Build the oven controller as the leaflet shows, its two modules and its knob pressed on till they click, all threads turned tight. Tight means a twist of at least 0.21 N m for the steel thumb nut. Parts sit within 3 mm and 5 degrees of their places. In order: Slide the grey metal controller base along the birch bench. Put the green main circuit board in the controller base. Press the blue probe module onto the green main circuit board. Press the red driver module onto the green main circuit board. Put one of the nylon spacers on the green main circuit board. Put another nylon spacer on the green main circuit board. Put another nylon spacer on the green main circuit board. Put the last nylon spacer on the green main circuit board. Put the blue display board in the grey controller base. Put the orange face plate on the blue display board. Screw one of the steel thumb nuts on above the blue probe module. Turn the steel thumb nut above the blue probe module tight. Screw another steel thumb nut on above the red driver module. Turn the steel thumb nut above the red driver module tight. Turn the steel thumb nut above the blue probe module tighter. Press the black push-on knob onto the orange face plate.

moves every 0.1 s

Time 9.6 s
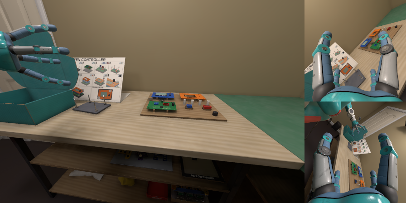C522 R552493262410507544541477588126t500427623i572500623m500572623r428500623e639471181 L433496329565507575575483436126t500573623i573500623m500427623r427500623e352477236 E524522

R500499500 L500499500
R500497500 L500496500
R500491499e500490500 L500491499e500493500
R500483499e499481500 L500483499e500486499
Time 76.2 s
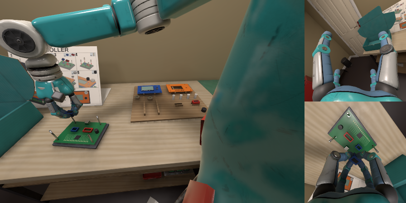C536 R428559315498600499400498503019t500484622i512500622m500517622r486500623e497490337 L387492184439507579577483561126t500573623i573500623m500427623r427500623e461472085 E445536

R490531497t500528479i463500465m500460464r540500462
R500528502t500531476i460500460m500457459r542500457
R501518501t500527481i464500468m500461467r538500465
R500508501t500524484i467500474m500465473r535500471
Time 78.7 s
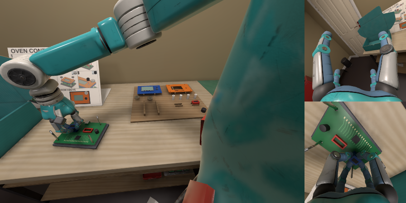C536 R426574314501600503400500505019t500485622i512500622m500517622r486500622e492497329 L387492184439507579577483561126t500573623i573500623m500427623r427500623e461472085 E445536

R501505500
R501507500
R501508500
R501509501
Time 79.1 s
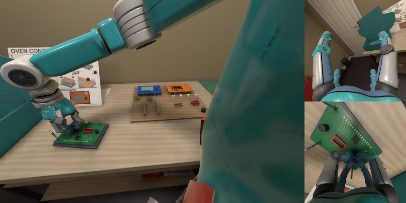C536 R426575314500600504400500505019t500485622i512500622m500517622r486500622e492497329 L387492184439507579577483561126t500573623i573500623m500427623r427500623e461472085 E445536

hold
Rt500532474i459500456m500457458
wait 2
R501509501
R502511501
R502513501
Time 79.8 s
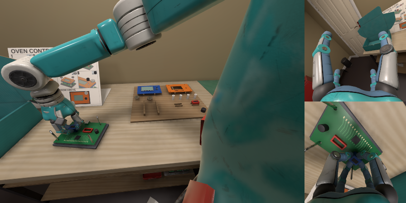C536 R426576314500600504400500505019t500485622i512500621m500517622r486500622e492498328 L387492184439507579577483561126t500573623i573500623m500427623r427500623e461472085 E445536

R502511501
hold
hold
R502512501
hold
R503513502
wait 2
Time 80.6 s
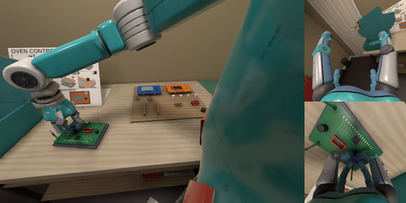C536 R426576314500600504400500505019t500485621i512500621m500517622r486500622e492498328 L387492184439506579577483561126t500573623i573500623m500427623r427500623e461472085 E445536

R502506501
R501499500
R501497500
R501496500
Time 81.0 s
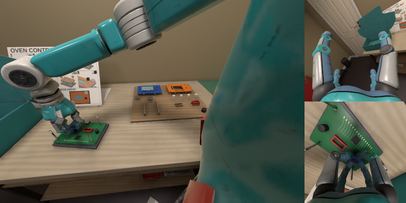C536 R427575314501600503400501505019t500485621i512500621m500517622r486500622e492497328 L387492184439507579577483561126t500573623i573500623m500427623r427500623e461472084 E445536

R501496499t500528479i463500465m500460465r539500463
R500497499500500500500t500524484i467500473m500465474r535500472
hold
hold
hold
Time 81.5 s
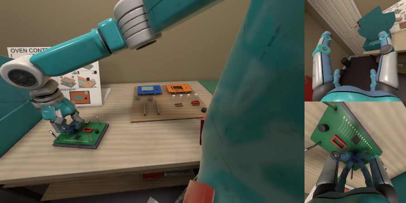C536 R427575314501600503400501505019t500484622i512500622m500517622r486500623e492497329 L387492184439507579577483561126t500573623i573500623m500427623r427500623e461472085 E445536

R501500500t500513493i481500489m500480489r520500488
R501502500t500500499i499500500m500499500r501500500
Rt500499500i501500500m500501500r499500500
Rt500498500i502500500m500502500r498500500
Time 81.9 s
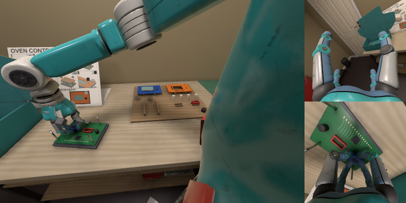C536 R427575314501600503400501505024t500482622i514500623m500519623r483500623e492498329 L387492184439507579577483561126t500573623i573500623m500427623r427500623e461472085 E445536

Rt500497499i503500499m500503499r497500499
R500499500t500493500i510500500m500506500r491500500
R500492500t500493501i511500500m500507500r491500500
R500483499t500496501i508500501m500504501
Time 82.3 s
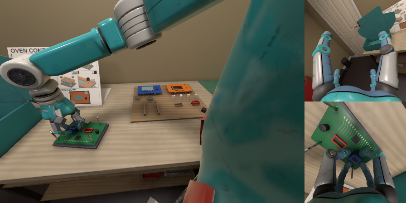C536 R427573314501600503400501505036t500475622i523500622m500525623r476500623e492497329 L387492184439507579577483561126t500573623i573500623m500427623r427500623e461472085 E445536

R501475500r497500500
R501473500
R500482500
hold
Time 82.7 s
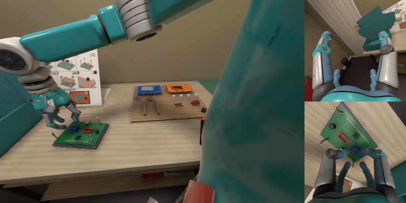C536 R427565314501600503400501505037t500475623i525500623m500525623r474500623e493493332 L387492184439507579577483561126t500573623i573500623m500427623r427500623e461472085 E445536

hold
hold
Rt500497502i504500501m500503501r496500501
Rt500486504i515500503m500514503r484500503
Rt500470504i540500502m500530503r460500502
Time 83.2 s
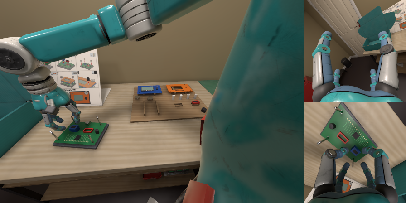C536 R427565314501600503400501505054t500466626i534500625m500533626r465500626e493493332 L387492184439507579577483561126t500573623i573500623m500427623r427500623e461472085 E445536

Rt500463500i556500492m500540500r445500492
Rt500468497i550500486m500534497r451500486
Rt500481496i530500487r471500487
Rt500491497i514500492m500509497
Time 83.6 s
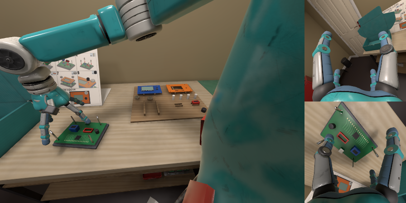C536 R427565314501600503400501505126t500430625i586500616m500569625r414500616e493493332 L387492184439507579577483561126t500573623i573500623m500427623r427500623e461472085 E445536

Ri509500493r490500492
Ri507500494
R503495500500501500500t500509500m500492500
R506489502500502500500t500513500m500488500
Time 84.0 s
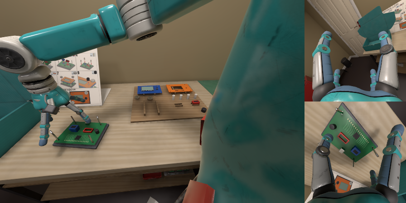C536 R427564314501600503400501506121t500433624i593500611m500567624r405500609e493492332 L387492184439507579577483561126t500573623i573500623m500427623r427500623e461472085 E445536

R514484505501503502500t500512500m500489500
R526483508501505504500t500508499m500490499e524489527
R538484512501508506500t500506500i503500497m500490500
R545486515502510508500t500505500m500489500
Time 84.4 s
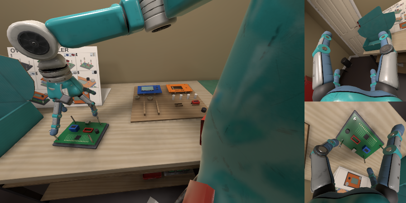C536 R439557318494600506401493515096t500444623i593500611m500554623r404500609e504488343 L387492184439507579577483561126t500573623i573500623m500427623r427500623e461472085 E445536

R549489515503512510500t500505500m500489500
R550491515503513511500t500506500m500489500
R550493515503514510500t500507500m500489500
R550495515502515509500t500508500m500488500
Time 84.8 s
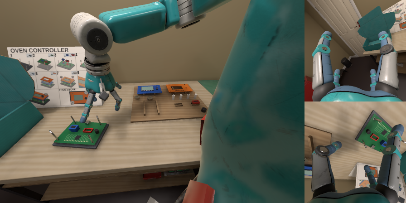C536 R460554325481597513409477534076t500452623i593500612m500541624r404500609e527486355 L387492184439507579577483561126t500573623i573500623m500427623r427500623e461472085 E445536

R550496515501516507500t500508500m500488500
R550496516500516505500t500507500m500487500
R549497516500517502500t500511500m500494500
R549498516499518501500t500512500m500494500
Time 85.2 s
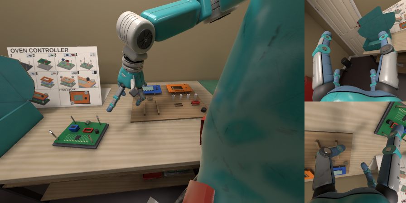C536 R482553333478596519422471555053t500463623i593500612m500529624r404500609e550482358 L387492184439507579577483561126t500573623i573500623m500427623r427500623e461472085 E445536

R549499517499518500500t500512500e543481498
R550500517499518500500t500504499m500491498e544476496
R549501516499518500500t500515494i501500499m500475489r503500502
R549501516499518500500t500504499i503500497m500494498r499500500
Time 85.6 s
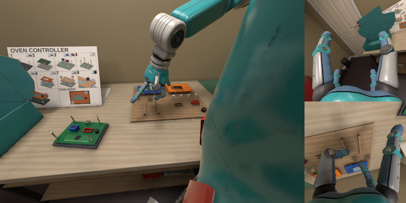C536 R503553340483596523440472575024t500477620i592500612m500514619r406500610e569472356 L387492184439507579577483561126t500573623i573500623m500427623r427500623e461472085 E445536

R549502516499517500500t500513496i502500498m500487494r502500502
R549503517498517499500t500496503i506500495m500513505r498500499
R549504517495517497500
R548505517493516496500i503500497
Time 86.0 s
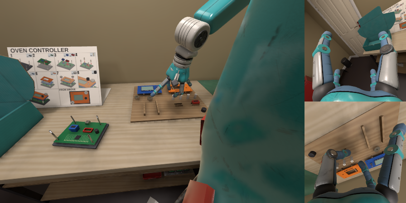C536 R525555347492597521460477589033t500476623i595500609m500522622r404500608e584460350 L387492184439507579577483561126t500573623i573500623m500427623r427500623e461472085 E445536

R547506517491515496500i502500498
R547508517490514496500
R547511517490513497500i502500498
R546514517490512499500i503500497m500501500
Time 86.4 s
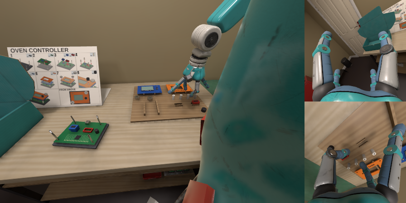C536 R545559354499600508479492597038t500474623i594500611m500525623r403500608e590450345 L387492184439507579577483561126t500573623i573500623m500427623r427500623e461472085 E445536

R541517516492511499500
R533520513495508499500
R522520507497505500500
R511517503499503500500
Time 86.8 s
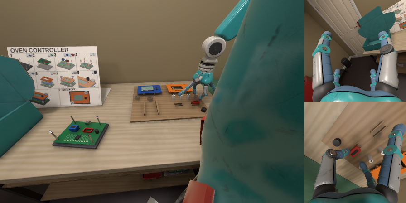C536 R558568359500600500490500599038t500474623i594500611m500526623r403500608e591451344 L387492184439507579577483561126t500573623i573500623m500427623r427500623e461472085 E445536

R503511501
R501504500500501500500
hold
R500499500
hold
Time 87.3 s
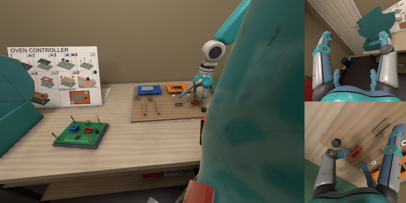C536 R558570359500600500491500600038t500474623i594500611m500526623r403500608e591453345 L387492184439507579577483561126t500573623i573500623m500427623r427500623e461472085 E445536

hold
R499504500500499500500t500505500i502500498m500495500
R498509499500498500500
R499512499t500505500m500495500
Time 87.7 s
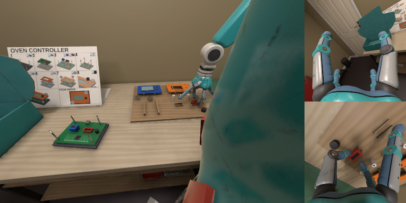C536 R558573359500600500489500599030t500478623i593500611m500522623r403500608e590455346 L387492184439507579577483561126t500573623i573500623m500427623r427500623e461472085 E445536

R500512500t500505500m500495500
R500508500t500505500m500495500
R500504500t500505500m500495500
Rt500505500m500495500
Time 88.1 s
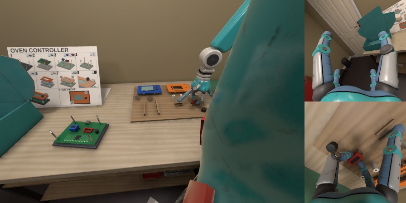C536 R558577359500600500489500599019t500484623i593500611m500517623r403500608e589459347 L387492184439507579577483561126t500573623i573500623m500427623r427500623e461472085 E445536

Rt500505500m500495500
Rt500501499m500498499
Rt500514491i501500499m500478486r502500502
Rt500527480i499500501m500463468r504500504
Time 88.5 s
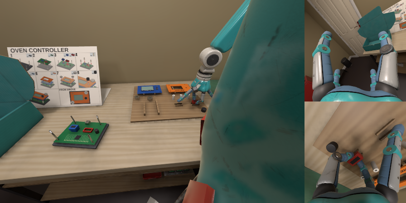C536 R558577359500600500489500599015t500487622i593500612m500514622r404500609e589459347 L387492184439507579577483561126t500573623i573500623m500427623r427500623e461472085 E445536

R500498500t500533471i497500503m500457454r506500505
R500491500i495500504m500458456r506500505
R498483500i495500504r505500504
R493474497t500531473i495500503r505500504
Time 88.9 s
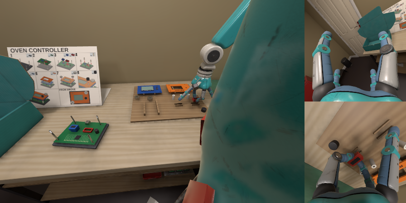C536 R557572358500600500489500599013t500488621i588500616m500514622r411500614e590456346 L387492184439507579577483561126t500573623i573500623m500427623r427500623e461472085 E445536

R485469493502500500500r505500503
R472471488505501501500
R461476484508501502500i495500503r502500502
R455482482510502503500i494500503r505500503
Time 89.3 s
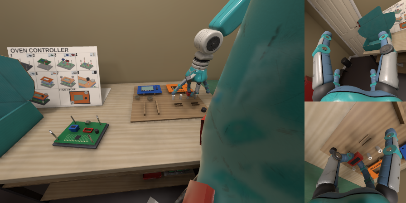C536 R544561353498600509490491599013t500488621i583500618m500514622r415500617e590450345 L387492184439507579577483561126t500573623i573500623m500427623r427500623e461472085 E445536

R453486481511502504500
R452489480511502506500i496500502
R452490480509502508500i496500502e483526515
R452492480505501508500
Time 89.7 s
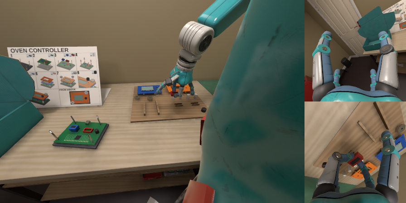C536 R523556345489597524495476597013t500488621i577500621m500514622r419500620e585460350 L387492184439507579577483561126t500573623i573500623m500427623r427500623e461472085 E445536

R452493481501501508500i497500501r502500501
R452495481498502507500
R452495481497501505500
R452496481496501505500
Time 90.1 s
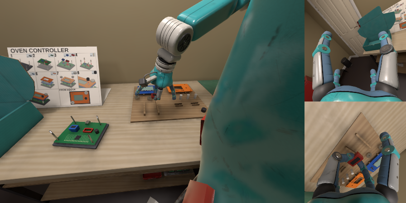C536 R501555337481596522498478597013t500488621i575500622m500514622r421500621e573473355 L387492184439507579577483561126t500573623i573500623m500427623r427500623e461472085 E445536

R452497482496501504500
R452497481496501503500e457524506
R451497481495501503500
R451498481494502500500
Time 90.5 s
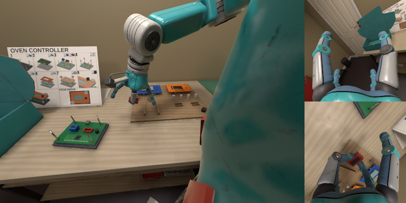C536 R480554329477596515501485599013t500488621i575500622m500514622r421500621e555484358 L387492184439507579577483561126t500573623i573500623m500427623r427500623e461472085 E445536

R452499482493502497500
R451500481493501494500
R450501481493501492500
R450502481493502490500
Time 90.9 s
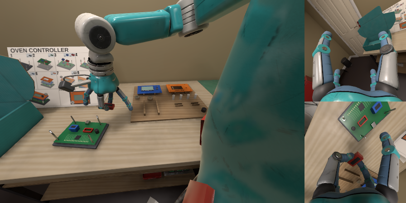C536 R459555320488599505503495600013t500488621i575500622m500514622r421500621e531492354 L387492184439507579577483561126t500573623i573500623m500427623r427500623e461472085 E445536

R451504482494502490500
R452508482496501492500e445504474
R457514484498501494500
R473523490
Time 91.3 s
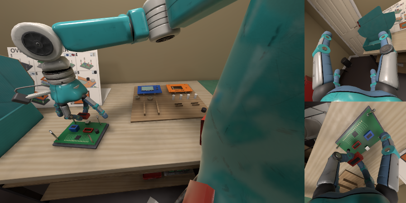C536 R440560313500600500504500600013t500488621i575500622m500514622r421500621e507495343 L387492184439507579577483561126t500573623i573500623m500427623r427500623e461472085 E445536

R491531497
R501527501500500500500
R501517501
R500507500
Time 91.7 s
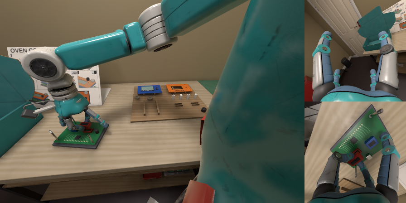C536 R439570312500600500505500600013t500488621i575500622m500514622r421500621e505500338 L387492184439507579577483561126t500573623i573500623m500427623r427500623e461472085 E445536

hold
R501499500
hold
hold
R500501501500501500500
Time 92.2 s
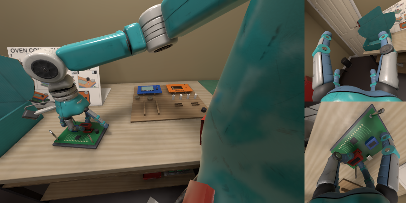C536 R439571312500600500504500600013t500488621i575500622m500514622r421500621e505501338 L387492184439507579577483561126t500573623i573500623m500427623r427500623e461472085 E445536

R500503501
R501503500501501500500
R501503500501501499500
R500501500501501499500
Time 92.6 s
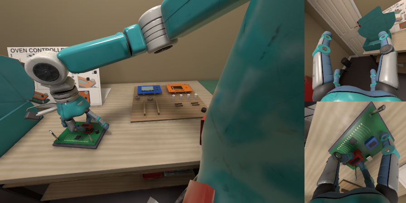C536 R439572313500600501506499600013t500488621i575500622m500514622r421500621e505501338 L387492184439507579577483561126t500573623i573500623m500427623r427500623e461472085 E445536

R500500500
hold
hold
R501500500
R501501499
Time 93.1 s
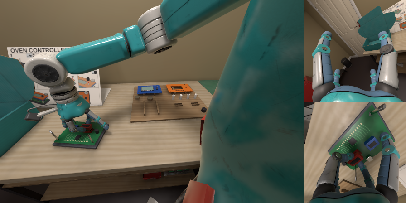C536 R439573313501600501507499600013t500488621i575500622m500514622r421500621e504502337 L387492184439507579577483561126t500573623i573500623m500427623r427500623e461472085 E445536

R501502499
R501503500t500530474m500458455r501500500
R501504500
R501504500
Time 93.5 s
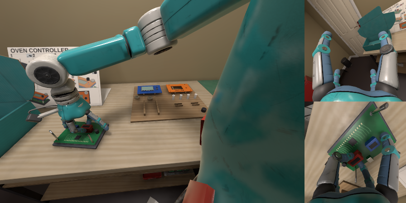C536 R439574313501600501507499600013t500488621i575500622m500514622r422500621e504502337 L387492184439507579577483561126t500573623i573500623m500427623r427500623e461472085 E445536

Rt500530475r503500501
hold
hold
R502505500
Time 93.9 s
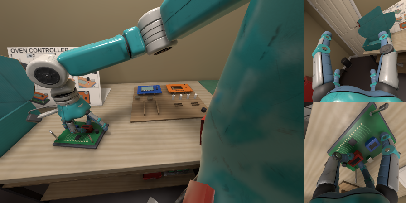C536 R439574313501600501507499600013t500488621i575500622m500514622r425500622e504502337 L387492184439507579577483561126t500573623i573500623m500427623r427500623e461472085 E445536

R503507500
R503508500
R503509500
hold
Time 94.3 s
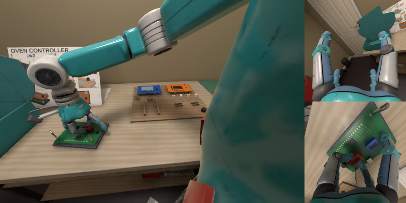C536 R439575313500600501507499600013t500488621i575500622m500514621r425500622e504503337 L387492184439507579577483561126t500573623i573500623m500427623r427500623e461472085 E445536

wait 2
R505509501
R506511501
R507513501t500531473m500458457
R507514501
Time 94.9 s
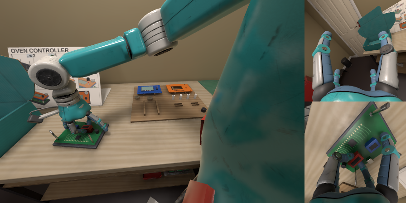C536 R439575313499600501507499600012t500488621i575500622m500514621r425500622e505503337 L387492184439507579577483561126t500573623i573500623m500427623r427500623e461472085 E445536

hold
hold
R505506501
R503499500
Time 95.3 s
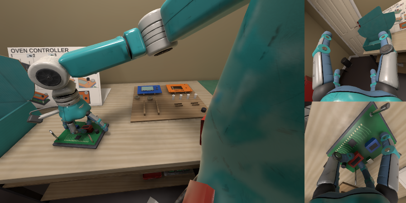C536 R439575313500600501506499600013t500488621i575500622m500514621r425500622e505503337 L387492184439507579577483561126t500573623i573500623m500427623r427500623e461472085 E445536

R502497500
R502497500
R502498500
hold
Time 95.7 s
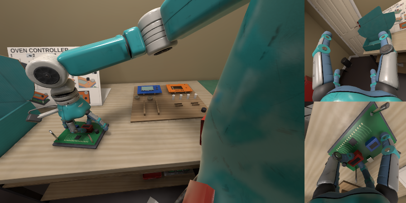C536 R439574313501600501507499600013t500488621i575500622m500514622r425500622e504502337 L387492184439507579577483561126t500573623i573500623m500427623r427500623e461472085 E445536

hold
hold
hold
R500498500
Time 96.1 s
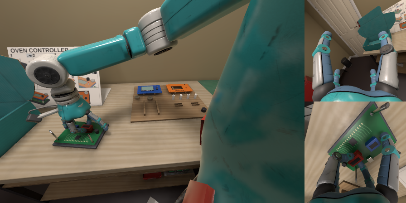C536 R439574313501600501507499600013t500488621i575500622m500514622r425500622e505502337 L387492184439507579577483561126t500573623i573500623m500427623r427500623e461472085 E445536

R500495500
R501493500
R501492500
R500494500
